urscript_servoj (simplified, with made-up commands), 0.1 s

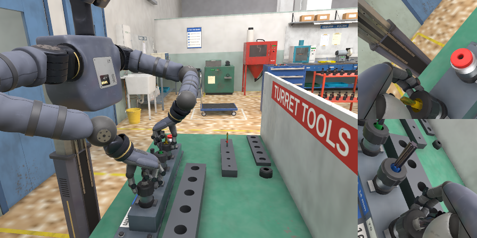R joints 73 85 -104 126 72 -30 -3, 382 -279 119, -1 0 -100, 68 73 0, 42, tips 16 17 124, 24 74 125, 5 75 125, -10 43 56, -22 42 51. L joints 74 14 -97 93 108 -93 -111, 343 18 119, 0 -1 -100, 98 -19 0, 43, tips 15 -16 124, 24 -74 125, 6 -73 125, -10 -43 55, -22 -42 51. Torso joints 812. Base. Camera 646 -811 494, -27 92 -29, 96 27 -4
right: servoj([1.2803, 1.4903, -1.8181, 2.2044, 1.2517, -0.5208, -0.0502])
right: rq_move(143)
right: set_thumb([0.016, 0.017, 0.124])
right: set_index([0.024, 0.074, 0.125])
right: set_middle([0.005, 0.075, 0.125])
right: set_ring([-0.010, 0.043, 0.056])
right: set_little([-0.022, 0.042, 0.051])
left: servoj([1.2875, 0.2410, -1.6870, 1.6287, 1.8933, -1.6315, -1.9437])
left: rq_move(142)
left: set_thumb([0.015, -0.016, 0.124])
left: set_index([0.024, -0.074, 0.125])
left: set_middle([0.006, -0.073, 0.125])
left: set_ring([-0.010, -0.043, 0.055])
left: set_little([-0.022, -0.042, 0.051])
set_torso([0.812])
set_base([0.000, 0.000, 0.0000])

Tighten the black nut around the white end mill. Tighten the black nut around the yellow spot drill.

right: servoj([1.2272, 1.4936, -1.7981, 2.2831, 0.8102, -0.5834, 0.5454])
right: rq_move(182)
right: set_thumb([0.017, 0.038, 0.120])
right: set_index([0.023, 0.064, 0.123])
right: set_middle([0.005, 0.064, 0.122])
right: set_ring([-0.011, 0.043, 0.056])
right: set_little([-0.021, 0.041, 0.051])
left: servoj([1.3094, 0.1748, -1.7222, 1.6095, 1.8538, -1.7208, -2.1117])
left: rq_move(182)
left: set_thumb([0.016, -0.036, 0.120])
left: set_index([0.022, -0.061, 0.122])
left: set_middle([0.005, -0.063, 0.122])
left: set_ring([-0.010, -0.044, 0.055])
left: set_little([-0.022, -0.042, 0.050])
set_base([0.000, 0.000, -0.0005])
